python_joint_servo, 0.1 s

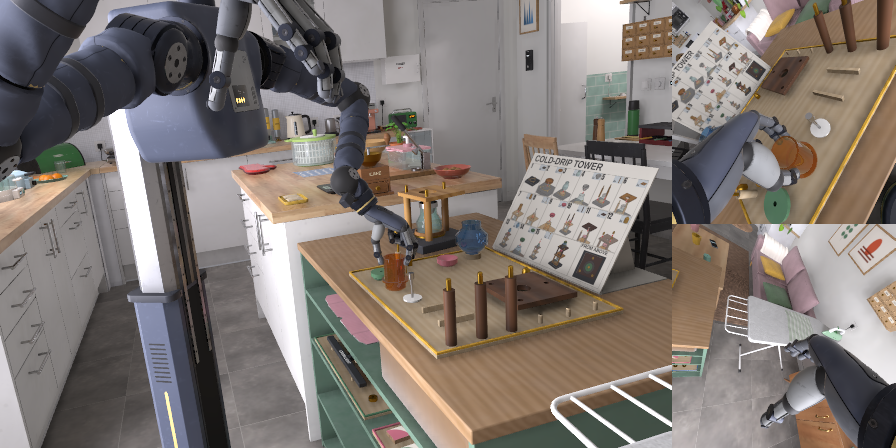R joints -19 70 61 116 81 -98 8, 374 -500 499, 0 0 -100, 100 0 0, 96, tips 15 -12 123, 21 106 124, 4 106 125, -13 107 122, -28 104 102. L joints 58 58 -122 123 -7 -64 112, 352 239 88, 1 0 -100, -100 -5 -1, 45, tips 15 -15 124, 24 -76 126, 6 -76 125, -9 -40 62, -21 -40 56. Torso joints 875. Base. Camera 564 -992 496, -27 93 -24, 96 25 -9
right.servo_j([-0.329, 1.214, 1.058, 2.032, 1.417, -1.705, 0.147])
right.gripper.move(0.096)
right.move_thumb(0.015, -0.012, 0.123)
right.move_index(0.021, 0.106, 0.124)
right.move_middle(0.004, 0.106, 0.125)
right.move_ring(-0.013, 0.107, 0.122)
right.move_little(-0.028, 0.104, 0.102)
left.servo_j([1.015, 1.019, -2.136, 2.144, -0.130, -1.124, 1.956])
left.gripper.move(0.045)
left.move_thumb(0.015, -0.015, 0.124)
left.move_index(0.024, -0.076, 0.126)
left.move_middle(0.006, -0.076, 0.125)
left.move_ring(-0.009, -0.040, 0.062)
left.move_little(-0.021, -0.040, 0.056)
torso.move(0.875)
base.move(0.000, 0.000, 0.000)

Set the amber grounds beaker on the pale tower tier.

right.servo_j([-0.329, 1.212, 1.059, 2.033, 1.417, -1.706, 0.146])
left.servo_j([1.099, 1.068, -2.170, 2.229, -0.088, -1.141, 1.924])
left.gripper.move(0.031)
left.move_thumb(0.016, -0.032, 0.122)
left.move_index(0.023, -0.065, 0.124)
left.move_middle(0.006, -0.066, 0.123)
left.move_ring(-0.009, -0.040, 0.059)
left.move_little(-0.021, -0.040, 0.054)
